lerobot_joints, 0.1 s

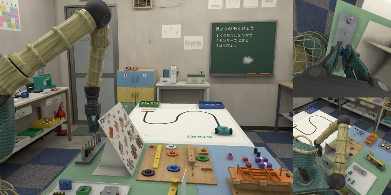R joints 129 14 36 120 -65 -40 32, 596 -29 870, 0 0 -100, 68 -73 0, 13. Torso joints 612. Base. Camera -64 -1298 1309, 63 76 -18, 77 -64 -1
{"j1.pos": 129.4, "j2.pos": 14.1, "j3.pos": 36.2, "j4.pos": 120.1, "j5.pos": -65.2, "j6.pos": -39.9, "j7.pos": 31.9, "grip.pos": 12, "t1.pos": 612.4, "forward.pos": 0.0, "left.pos": 0.0, "turn_left.pos": 0.0}

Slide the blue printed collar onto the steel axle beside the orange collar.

{"j1.pos": 128.7, "j2.pos": 13.5, "j3.pos": 35.5, "j4.pos": 120.1, "j5.pos": -66.3, "j6.pos": -38.7, "j7.pos": 32.9, "grip.pos": 0, "t1.pos": 612.4, "forward.pos": 0.1, "left.pos": 0.1, "turn_left.pos": 0.0}
